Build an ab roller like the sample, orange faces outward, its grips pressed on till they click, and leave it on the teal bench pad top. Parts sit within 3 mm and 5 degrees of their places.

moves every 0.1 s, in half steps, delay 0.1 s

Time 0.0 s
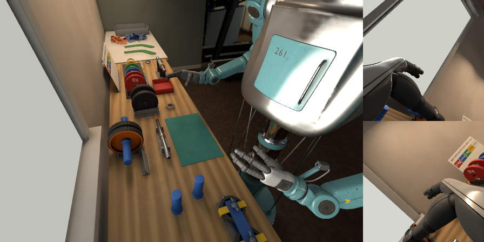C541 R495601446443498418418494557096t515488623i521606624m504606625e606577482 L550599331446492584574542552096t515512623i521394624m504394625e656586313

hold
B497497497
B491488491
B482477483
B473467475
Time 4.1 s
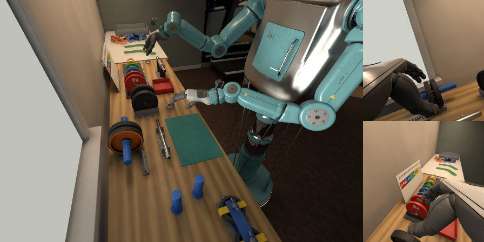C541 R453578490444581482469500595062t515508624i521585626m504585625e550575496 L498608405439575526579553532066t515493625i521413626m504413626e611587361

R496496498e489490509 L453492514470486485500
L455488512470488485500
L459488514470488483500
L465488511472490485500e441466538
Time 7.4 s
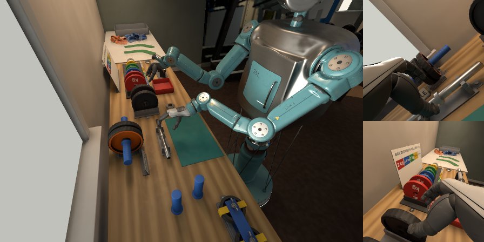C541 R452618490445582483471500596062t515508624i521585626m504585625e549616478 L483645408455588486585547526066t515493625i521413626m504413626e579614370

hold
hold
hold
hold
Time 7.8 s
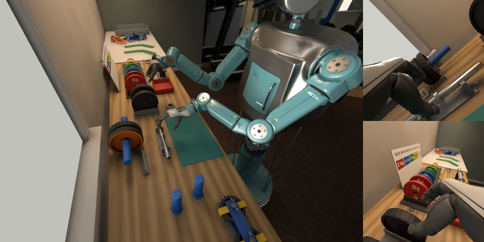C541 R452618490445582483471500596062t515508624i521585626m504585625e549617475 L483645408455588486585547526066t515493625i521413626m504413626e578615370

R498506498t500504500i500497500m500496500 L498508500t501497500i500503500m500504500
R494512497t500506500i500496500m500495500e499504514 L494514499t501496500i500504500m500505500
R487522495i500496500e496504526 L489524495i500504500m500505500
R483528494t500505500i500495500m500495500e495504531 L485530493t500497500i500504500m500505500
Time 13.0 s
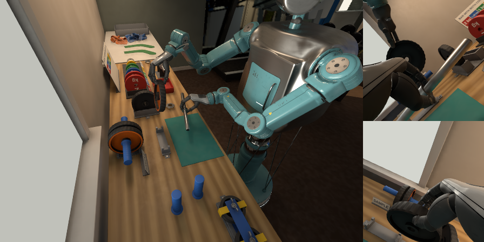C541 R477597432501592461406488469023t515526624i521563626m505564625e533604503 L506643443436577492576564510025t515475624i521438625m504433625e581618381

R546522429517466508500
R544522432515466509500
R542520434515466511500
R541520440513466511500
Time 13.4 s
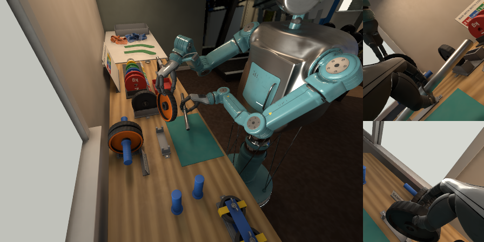C541 R487603416503597475420488442023t515526624i521563626m505564625e532603494 L506643443436577492576564510025t515475624i521438625m504432625e581618381

R541520444511464511500
R541518448511464511500
R542516452509464511500
R542518458507464511500t504520494i499484494m500494498
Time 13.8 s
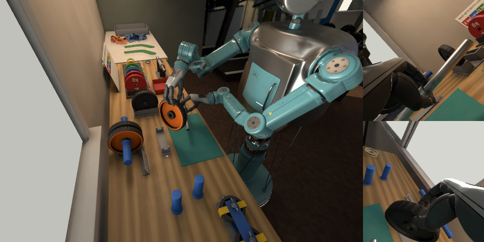C541 R495606406501599483436488424023t515526624i521563626m505564625e531602489 L506643443436577492576564510025t515475624i521438625m504432625e581618381

R543518464507464511500
R544518472507464511500
R544518478505464512500
R545522486505462512500 Li500507498m500509497
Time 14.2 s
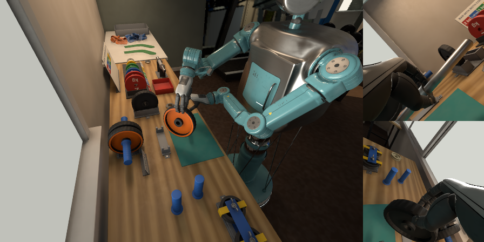C541 R504611399496599488460488409023t516526624i521563626m505564625e532602486 L506643443436577492576564510025t515475624i521438625m504432625e581618381

R545524492505462512500
R544526498507464509500
R544526502509464509500
R541530504511466511500
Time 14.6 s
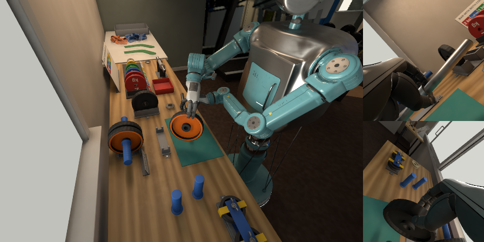C541 R513616397491599491488490401022t516526624i521563626m505564625e533604487 L506643443436577492576564510025t515475624i521438625m504432625e581618381

R533532505511470511500
R523532506511476509500
R515530505509482507500t501520494m500496498
R508524503505488506500
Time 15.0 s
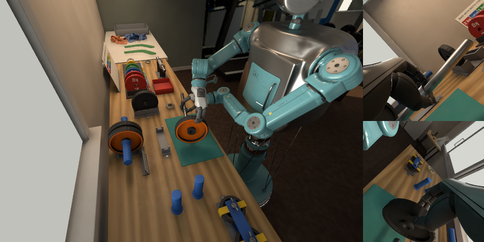C541 R519623399485599497509498400023t516526624i521563626m505564625e533605488 L506643443436577492576564510025t515475624i521438625m504432625e581618381

R504518502502494502500
hold
hold
hold
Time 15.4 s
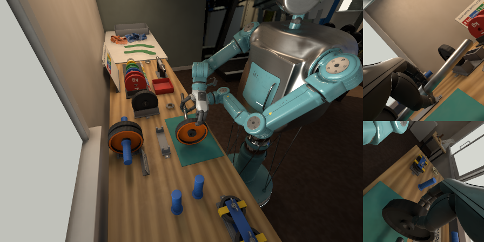C541 R520627399483599498513500401023t515526624i521563626m504564625e534606489 L506643443436577492576564510025t515475624i521438625m504432625e581618381

hold
L502500498498500500500
L504500496496498500500
L505502493492498499500
L507502491488496499500m501510496
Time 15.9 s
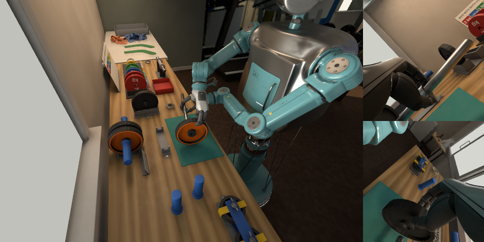C541 R520627399484599498513500401023t515526624i521563626m504564625e534606488 L506643443436577489576564509025t515475624i521438625m504432625e581618381

L507502489486496497500
L507502487486496497500
L507500485490498499500
L506500483
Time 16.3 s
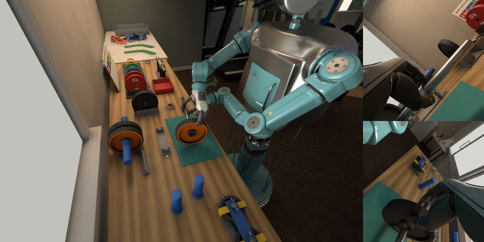C541 R520626399484599498513500401023t515526624i521563626m504564625e534606488 L508644440438576480577564505025t515475624i521438625m505433625e581618381

L504500482498500500500
R500500500 L504500478
R500502500 L504500476
R500502500500500502500 L505502469
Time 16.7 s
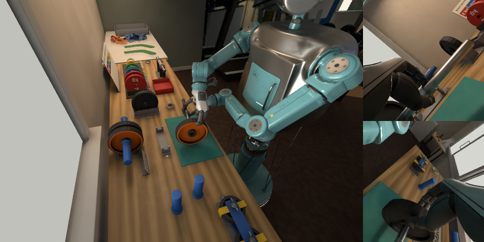C541 R520627399484599497513500401023t515526624i521563626m504564625e534606488 L509644435438576479577564504025t515475624i521438625m505433625e582619377

R500504500 L505504467e503500468
R502508500 L505508463e503498466
R502510500 L505510465
R500510500 L505510469
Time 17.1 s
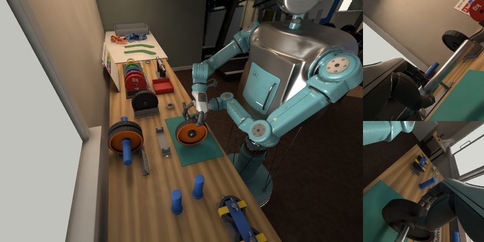C541 R520628399483599498513500401023t515526624i521563626m504564625e534606489 L510646428438576479577564504025t515475624i521438625m505433625e583619370

R500510500 L506510475
R500508500 L504508482
R500504500 L501506488
R500502500
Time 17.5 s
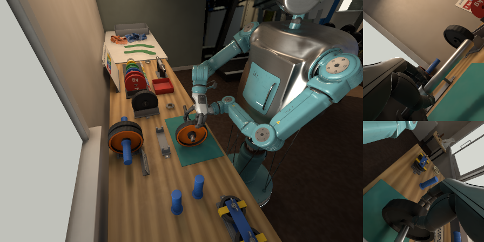C541 R520630399483598498513500401023t515526624i521563626m504564625e535607489 L511648423438576479577564504025t515475624i521438625m505433625e585620365

hold
L502500500
hold
hold
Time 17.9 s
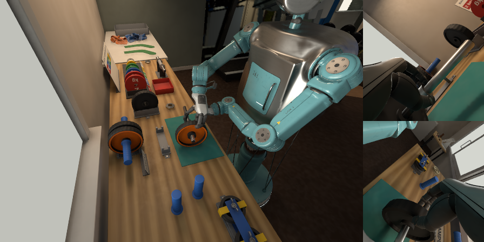C541 R520631399483598498513500401023t515526624i521563626m504564625e535607489 L511648423438576479577564504025t515475624i521438625m505433625e585620365

Rt502515496i499488496m500497500
Rt501505499i500496499m500499500
Rt500499500i500501500m500501500
R502496500t500499500i500501500
R502490502t500499500i500502500m500502500
R504480502t500498500i500502500m500503500 Lt502481495i499506498m500510495
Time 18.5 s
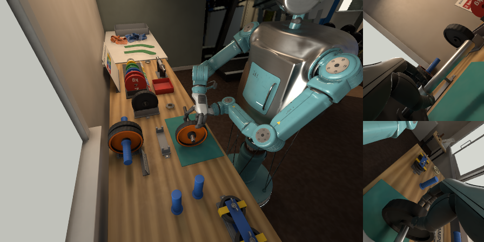C541 R520630399483598498513500401027t515523624i522565626m504565625e535607489 L511648423438576479577564504025t515475624i521438625m505433625e585620365

R504464504t500495500i500507500m500506500
R503450506t500490500i500513500m500511500
R492446517498498502500t500486500i500517500m500515500
R479452528498494504500i500514500m500514500
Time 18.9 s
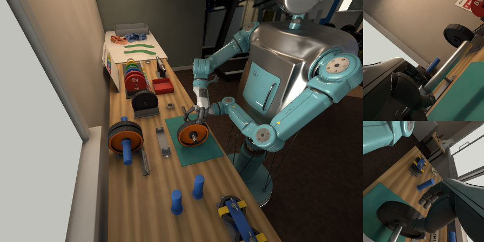C541 R521622400482598497513499401042t515517625i522574626m504574626e533604489 L511648423438576479577564504025t517475624i521438625m504433624e585620365

R458466544499492506500t500494500
R439480558499494508500
R428494567499494508500 Lt499480495m500509497
R424502571499494508500
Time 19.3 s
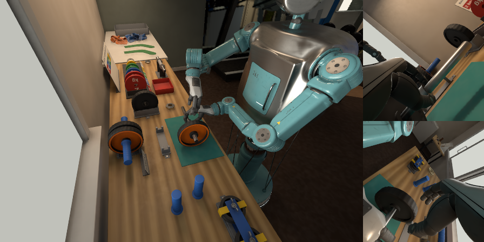C541 R510615410477597495518499402062t515508625i522585626m504585625e530600496 L511648423438576479577564504025t517475624i521438625m504433624e585620365

R425504573499494508500
R425504575499496510500
R425504577499496510500
R425504579499496510500
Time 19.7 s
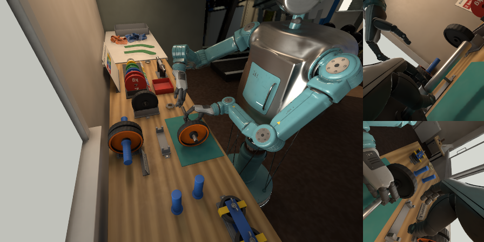C541 R494616426471596493522499402062t515508625i522585626m504585625e530597508 L511648423438576479577564504025t517475624i521438625m504433624e585620365

R427502579497496510500 Lt498481494i500507498
R429502579497496510500
R431504581497496512500
R431504581497496512500
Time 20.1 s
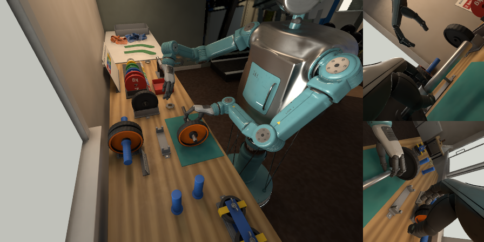C541 R478616443465593489525499403062t515508625i522585626m504585625e531595518 L511648423438576479577564504025t516475624i521438625m504433624e585620365

R431504583497496512500
R433504583499496512500
R443506574499496512500
R452504563499498510500
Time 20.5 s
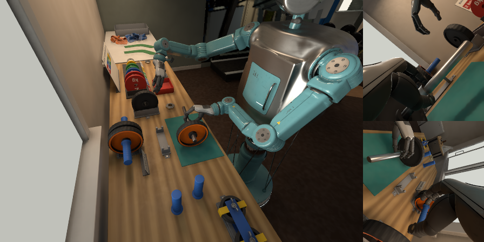C541 R463617460457589486529499404062t515508625i522585626m504585625e532592523 L511648423438576479577564504025t516475624i521438625m504433624e585620365

R466502547499500508500
R479500530499500506500
R489502513
R496500504
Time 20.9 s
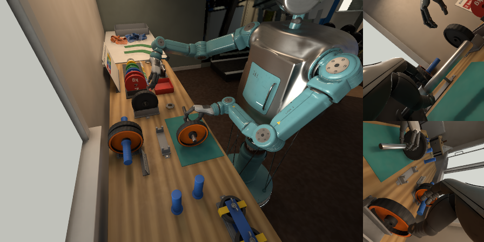C541 R456618469453587484530499404062t515508625i522585626m504585625e532590525 L511648423438576479577564504025t515475624i521438625m504433624e585620365

hold
hold
R498504498t500507500i499497500m500495500
R496512496
R489520495m500495500
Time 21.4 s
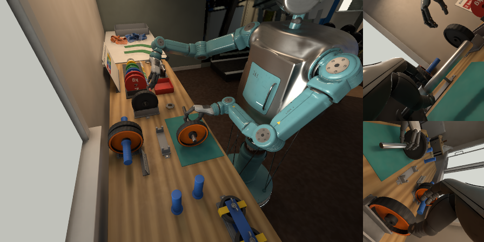C541 R456618470453587485529499404060t515509625i521585626m504584625e532590524 L511648423438576479577564504025t515475624i521438625m504433624e585620365

R485528495t500504500i500497500m500495500
R483532494502500500500t500504500i500496500m500495500
R481536494m500495500
R481532494t500504500i500495500m500495500
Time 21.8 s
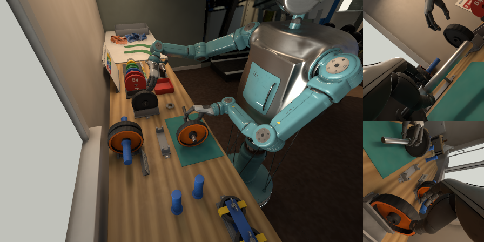C541 R452624468453587485530500404046t515517625i521580626m504577625e530591519 L511648423438576479577564504025t515475624i521438625m504433624e585620365

R485524495500500502500t500504500i500494500m500495500
R492516497t500504500i500494500m500495500
R496508498t500504500i500493500m500495500
Rt500504500i500493500m500495500
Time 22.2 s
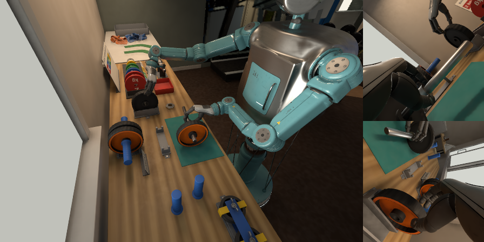C541 R450629467452587485530500404037t516521625i521574626m504571625e529592517 L511648423438576479577564504025t515475624i521438625m504433624e585620365

R500500500t500504500i500492500m500495500
Rt500505500i500492500m500495500
Rt499505500i500492500m500495500
Rt500502499i500497499m500499499
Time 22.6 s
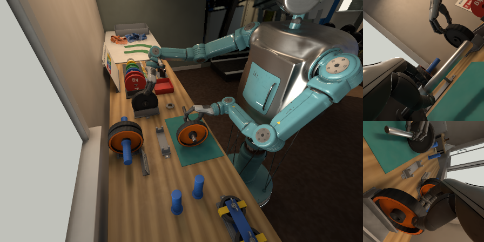C541 R450629467452587485530500404026t516525625i521566626m504566626e529592517 L511648423438576479577564504025t515475624i521438625m504433624e585620365

Rt500509498i500494498m500498499
Rt501517495i500490496m500496498
Rt502521494i500487495m500494498
hold
R500494500t502520494i499485495m500493497
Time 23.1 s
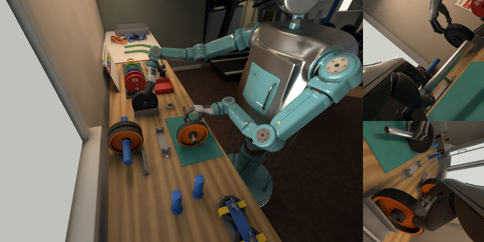C541 R450629467452587485529500404023t516526624i522564626m504565625e529592517 L511648423438576479577564504025t515475624i521438625m504433624e585620365

R500486500
R500470500 Lt498481495i500506498m501510496
R502454500
R510438497500500498500
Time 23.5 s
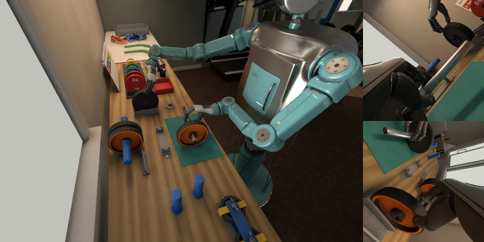C541 R450625467452587485529500404023t516526624i521564625m504564625e529590517 L511648423438576479577564504025t515475624i521438625m504433624e585620365

R520432494
R539442492497500494500
R559460488497500492500
R579486489497502490500
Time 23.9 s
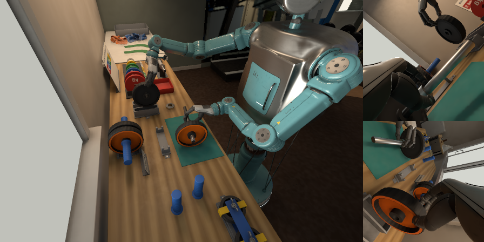C541 R454614466454587485529499404023t516526624i521564626m504564625e529588521 L511648423438576479577564504025t514475624i521438625m504433624e585620365

R593506489497502488500
R598522497499502488500e546520558
R597532505503504488500
R596538515505506489500
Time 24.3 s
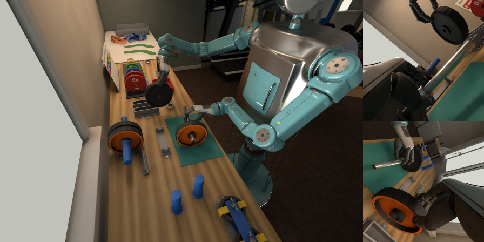C541 R473614464460591485527496404023t516526624i521564626m504564625e537593532 L511648423438576479577564504025t514475624i521439625m504433624e585620365

R594542519505508491500 Lt500480494
R590544514505510491500
R583542502503512494500
R567534488502510498500
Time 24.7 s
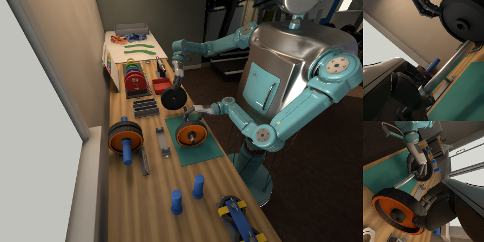C541 R493623468466593491521498402022t516526624i521564626m504564625e550594544 L511648423438576479577564504025t514475624i521438625m504433624e585620365

R550524479502508498500
R530514477
R514506481502502500500
R505500487
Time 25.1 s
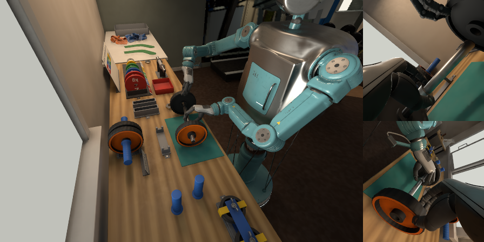C541 R504629464467594495515500401022t516526624i521564626m504564625e555595547 L511648423438576479577564504025t514475624i521438625m504433624e585620365

R502498496 Lt501480495
hold
hold
R502500500 L500498500
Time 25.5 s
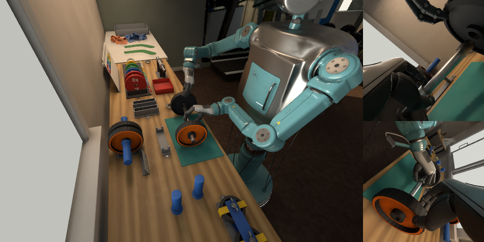C541 R505629463466594495515500401022t516526624i521564626m504564625e554596546 L511648423438576479577564504025t515475624i521438625m504433624e585620365

R502500496
R503498494502500500500 L500496500502500500500
R503496490502502500500
R505496487 L502496500502500500500
